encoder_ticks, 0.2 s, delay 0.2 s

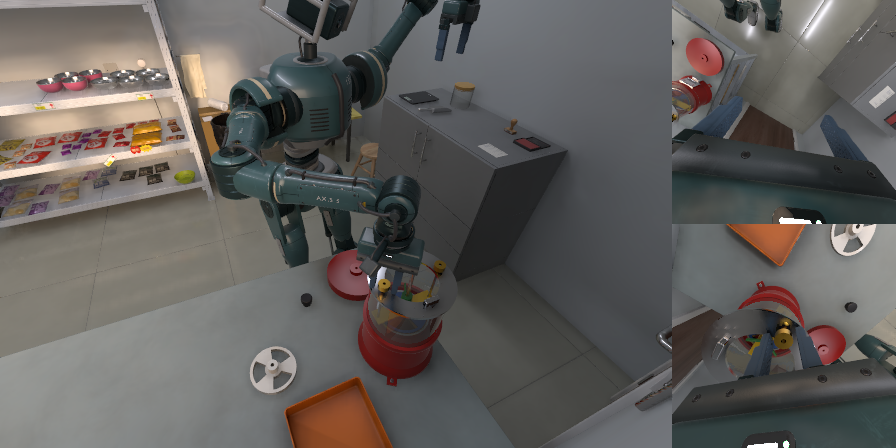R joints 95 42 -91 69 93 -94 -88, 569 -305 279, 0 0 -100, -91 -42 0, 33. L joints -8 134 47 99 -38 108 -140, 317 269 567, 0 0 -100, 0 100 0, 110. Torso joints 469. Base. Camera 763 -653 775, -52 54 -66, 72 70 1
3130,2529,1016,2833,3101,983,1043,33,1952,3574,2588,3170,1612,3282,460,110,469,0,0,2048

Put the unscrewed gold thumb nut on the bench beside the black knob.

3160,2526,977,2831,3125,992,1592,33,1952,3580,2591,3155,1616,3291,455,110,462,0,0,2048
